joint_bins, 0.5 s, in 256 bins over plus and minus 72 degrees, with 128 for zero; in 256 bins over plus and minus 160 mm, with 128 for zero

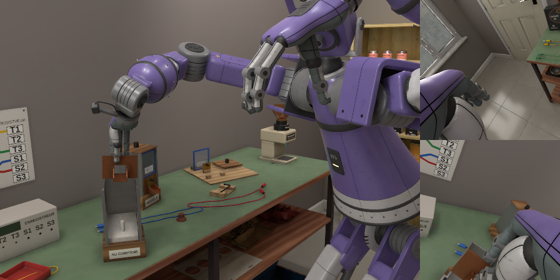R joints 132 23 -116 76 81 -104 139, 592 -221 301, 8 -6 -99, -2 -100 6, 0, tips 15 39 124, 21 52 126, 5 51 124, -12 50 121. L joints 34 112 21 102 107 -78 19, 425 398 528, 0 0 -100, -100 0 0, 96, tips 15 12 123, 21 -106 124, 4 -106 125, -13 -107 122. Torso joints 444. Base. Camera 723 911 611, -33 -92 -23, -94 34 -2

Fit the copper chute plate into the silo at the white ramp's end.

125 126 128 125 127 129 128 0 128 128 128 128 128 128 128 128 128 128 128 128 128 128 128 128 128 128 128 255 128 128 128 128 128 128 128 128 128 128 128 128 128 128 128 128
